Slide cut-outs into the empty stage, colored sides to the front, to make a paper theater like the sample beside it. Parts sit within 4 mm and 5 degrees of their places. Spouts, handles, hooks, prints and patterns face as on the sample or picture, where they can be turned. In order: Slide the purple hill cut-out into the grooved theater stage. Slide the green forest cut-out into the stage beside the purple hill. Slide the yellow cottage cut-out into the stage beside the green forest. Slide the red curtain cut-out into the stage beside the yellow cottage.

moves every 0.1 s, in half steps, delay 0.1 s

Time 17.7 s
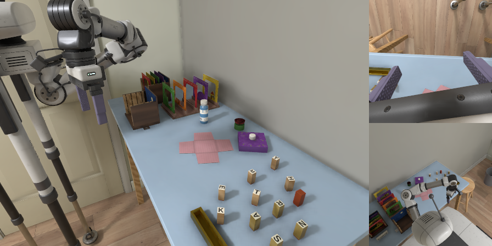C529 R437557372499600494434504575110e447525461

hold
B500499500
B500497501
B500493502
B501489503
B501486504
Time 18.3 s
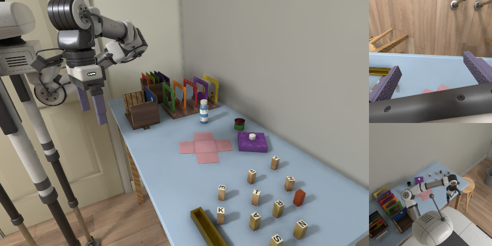C529 R437557371499600494434504575110e448525460

B501483505
B501479506
B502475506
B502472507
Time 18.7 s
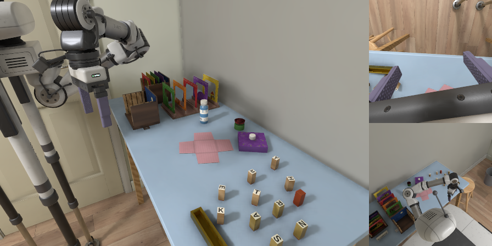C529 R442557366499600494433504574110e451525455

B502470508
B502467509
B503465510
B503462511
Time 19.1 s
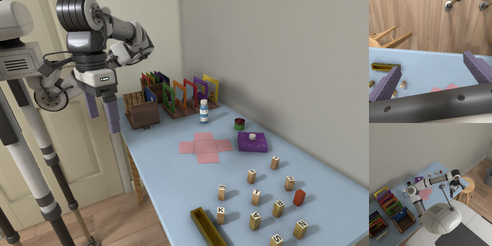C529 R448557360499600494431504573110e455525449

B503460511
B503457512
B503456512
B503454513
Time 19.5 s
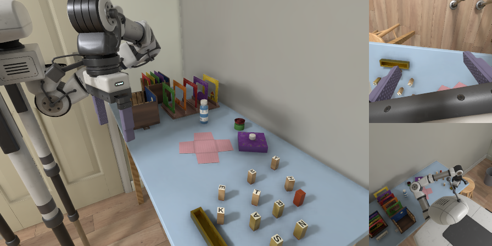C529 R460557349499600494429504570110e465525437

B503453512
B503452513
B504452513
B504451514
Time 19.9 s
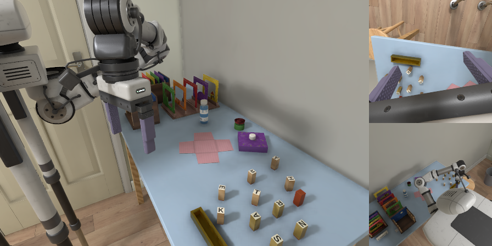C529 R472557338499600494426504568110e473525426

B504451514
B503451514
B503451513
B503451513
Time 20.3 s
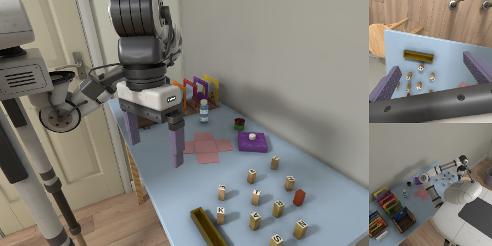C529 R483557328499600494424504565110e481525418

B504452513
B504454513
B503456512
B503457512
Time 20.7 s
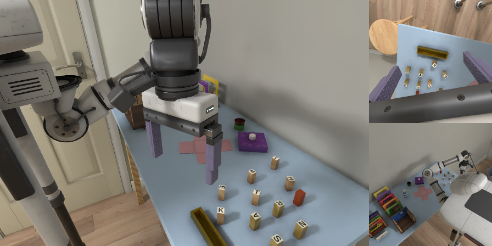C529 R498557317500600494422504562110e493525406

B503459511
B503460511
B502463510
B502465510
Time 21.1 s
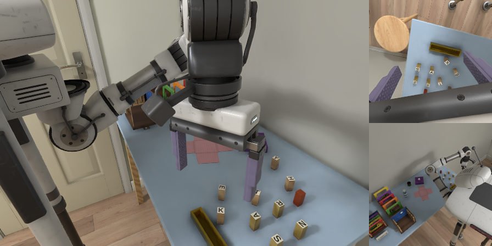C529 R510557309500600494420504560110e501525397

B502469508
B502471508
B502475507
B502477506
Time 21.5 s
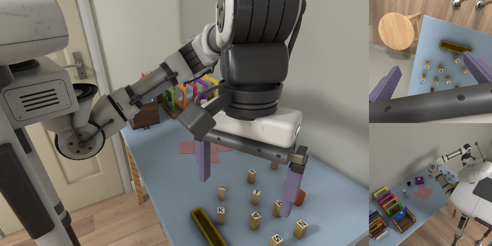C529 R517557303500600494419504558110e507525393

B501481505
B501484504
B500488504
B501491502
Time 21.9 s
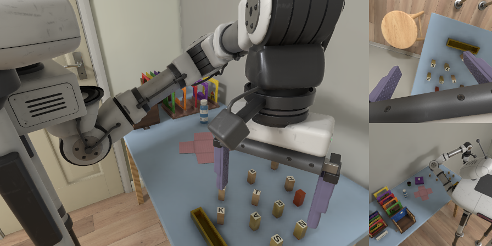C529 R523557300500600494418504557110e511525389

B500495502
hold
hold
hold
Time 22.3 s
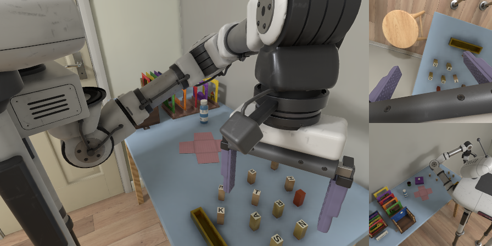C529 R525557298500600494417504556110e512525388

hold
hold
R500502526499492497460
R500504556500484494460
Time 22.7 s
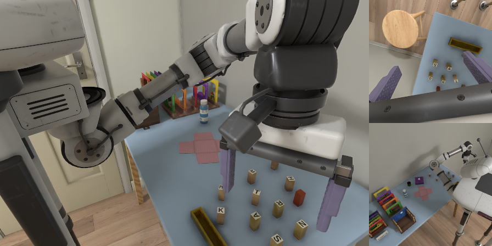C529 R525557299500600494417504556110e512525388

R500506587500474489460
R500506600499468487500
R501506602500462485460
R500506598500462485460
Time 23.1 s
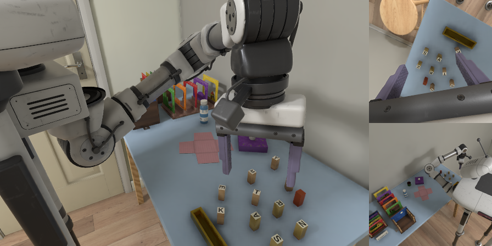C529 R525558316509599494409511539078e504526402

R501506591500462485460
R502506588500462485461
R502504583502462486500
R501504581502462486500
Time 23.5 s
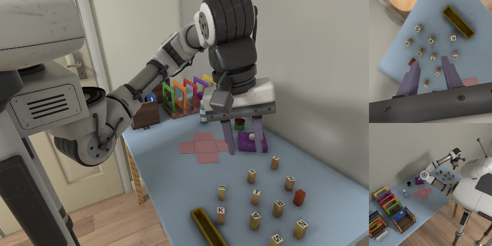C529 R525559334521598497403521514031e490527417

R501504576499462487500
R501504576500462485500
R501504574500462485500
R500504572500462485500
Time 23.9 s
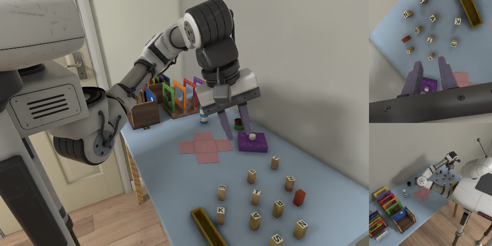C529 R525560350531595504406531489028e477528427

R501502570500464485500e442512530
R501502570500464485500e443512526
R501502570500462485500e445510523
R499504569500462485500
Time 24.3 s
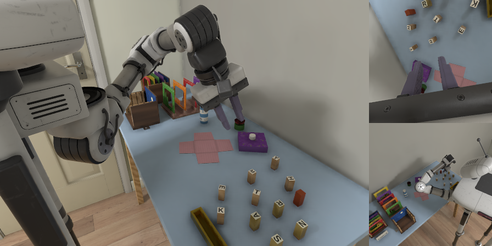C529 R525560364539591513415541465028e464530433

R498502566500462485500
R499502565500462485500
R499502565500462485500
R499504565500462485500
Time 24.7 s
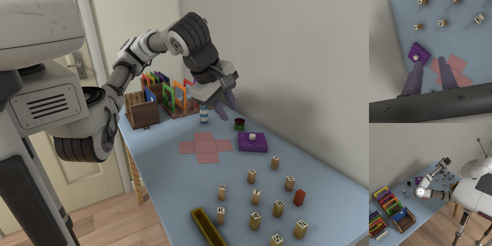C529 R525561377543587523432548445028e453531437

R499502565500462485500
R499502565500462485500
R499502565500462485500
R497502564500462485500
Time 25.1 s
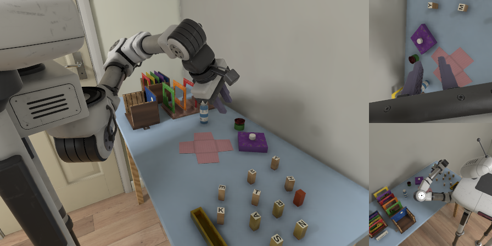C529 R525561392545582536458555428028e442532439

R497502564500462485500
R496502561500462485500
R498502562500464485500e476506501
R496500561500464485500e478506502
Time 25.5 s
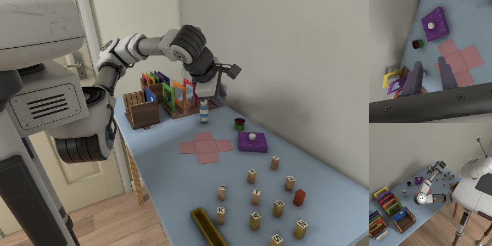C529 R524562403542578546480557420028e437532439

R495502563500462485500e480504500
R495502563500462485500
R496502561500462485500
R496502561500462485500
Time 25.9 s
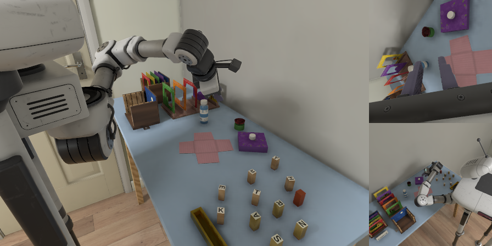C529 R523562417536574557511557419028e432533439

R495502563500462485500
R493502562500462485500
R493502562500462485500
R494502560500462485500e492486494
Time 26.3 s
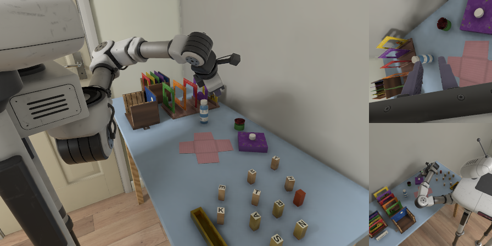C529 R522563428529571564535555424028e430533439

R495502563500462485500e489472489
R493502562500462485500e491474490
R493504562500464485500e499494497
R493504562500464485500
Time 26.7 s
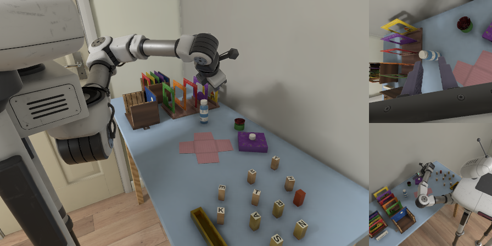C529 R521563441518569570559550436028e429529437

R495504565500462485500
R495504565500462485500
R493504564500462485500
R493504564500462485500
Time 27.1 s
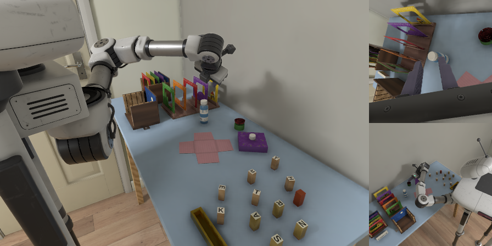C529 R520564454506568573578542454028e430530438

R494504567500462485500
R494504567500464485500
R493504569500464485500
R494504571501462483500
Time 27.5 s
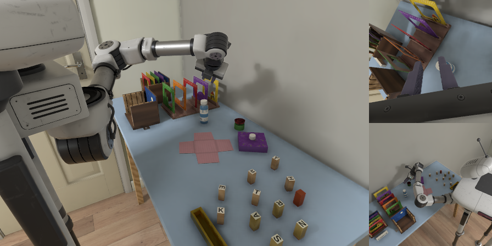C529 R518565467494568573591533476028e432532439

R493504573501462483500
R493506573500462485500
R494506578500464485500e527494498
R494506582500462485500e529492497
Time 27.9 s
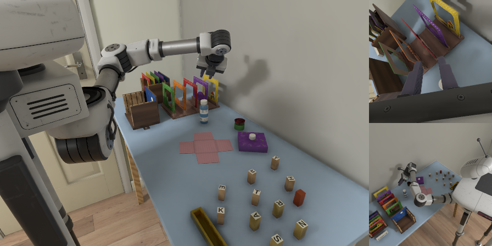C529 R516567484481570569597522505028e438535440

R494504586500462485500e533500499
R495506589500464485500
R495508595500464485500
R495506600502466486500
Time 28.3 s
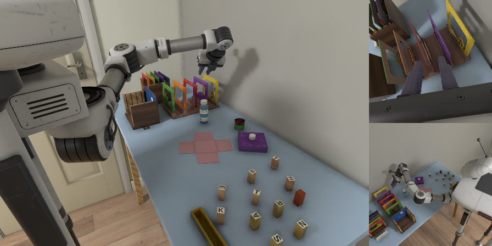C529 R515568499472572563595513527028e443535440

R495506589501472487500
R497506570501480492500
R499502539500488496500
R500500515501496498500
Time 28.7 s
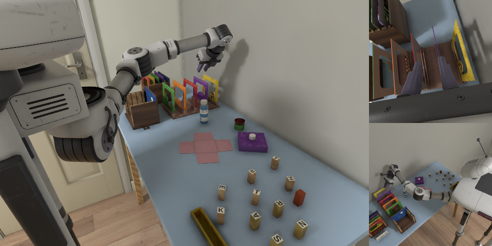C529 R514569516466574557589507544028e454538439

hold
hold
R504518510
R506538522
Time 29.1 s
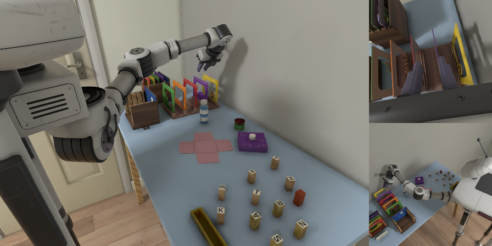C529 R514570517466574557589506545028e456539439

R504558526499502502500
R502562522
R498560514
R497552507
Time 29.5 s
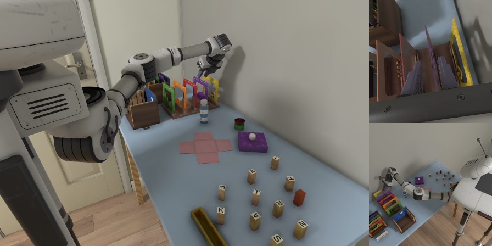C529 R515580521466574557589507544028e458544440

R497540503
R496530500
hold
R500506500
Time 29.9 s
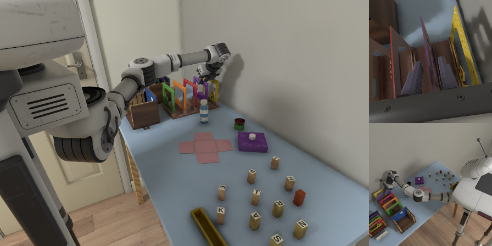C529 R514588521466574558589507544028e457548441

hold
R500500500500500500472
R500500500
hold
hold
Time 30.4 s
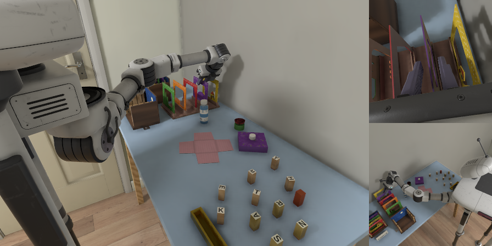C529 R514588522466574558589507544023e457548441

hold
hold
hold
hold
R502472501
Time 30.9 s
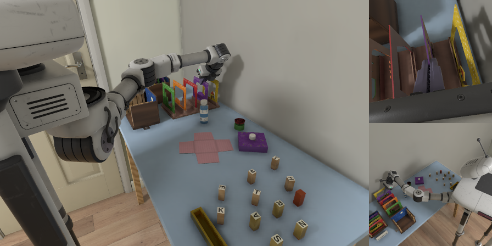C529 R514588522466574558589507544002e457548441

R502440501
R499408497
R490396494
R482388492
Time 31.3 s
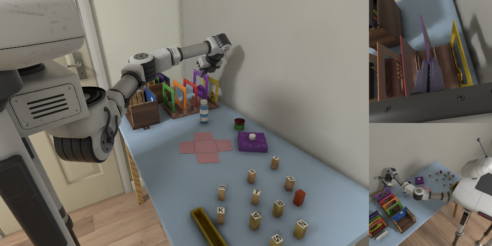C529 R514575521466574558589507544002e458544440

R472390488501500498500
R458400480
R442412473503500499500
R422440463501500498500
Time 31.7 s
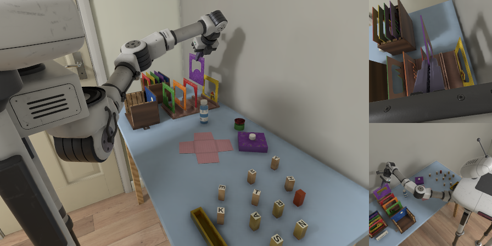C529 R508554518467574558590505544002e454533437

R409466458501500498500
R398488453501500498500
R396498452501500498500e376498491
R395502450
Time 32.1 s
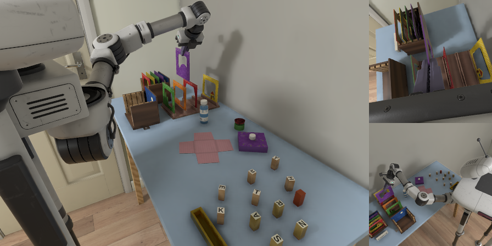C529 R490548510469574560590503543002e433526437

R397504450499498497500
R397504450499498497500
R397504450499500497500
R396502452501500498500
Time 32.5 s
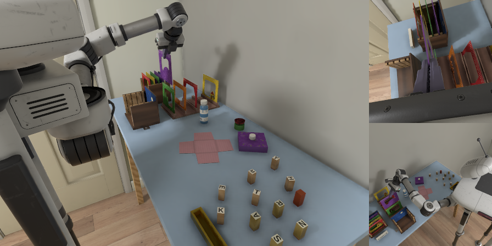C529 R467548498470574560590501543002e404527430

R396506452
R406522456
R419540462
R449554477498500499500e445522466
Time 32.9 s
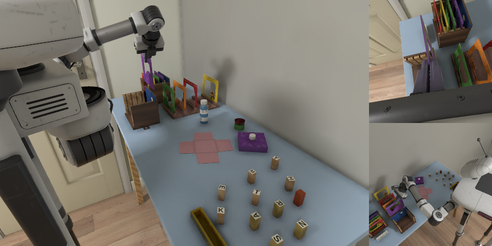C529 R450550490470574561590500543002e389529423

R476552490e470500474
R496536498e490492487
hold
hold
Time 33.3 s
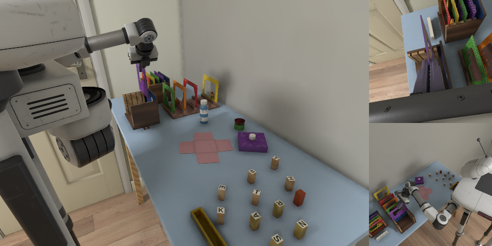C529 R445558488470574560590501543002e381531417

R500498500
hold
R501502498
R503504497501498498500
R503508497
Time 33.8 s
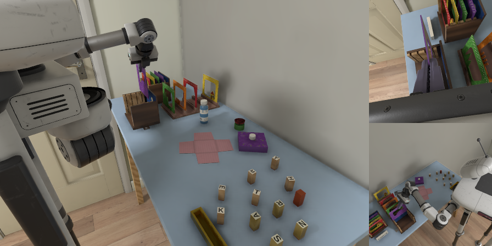C529 R445558488471574560590500543002e381531417

R503512499499498497500
R500520500
R500528500
R500544500
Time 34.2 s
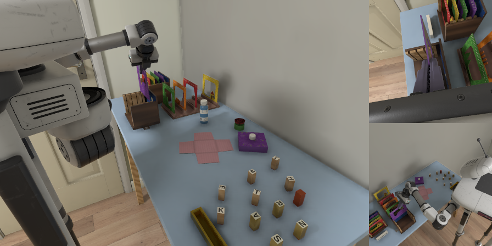C529 R445562488471575560589499545002e380533418

R500566500
R500582500
R500590500
R500578500
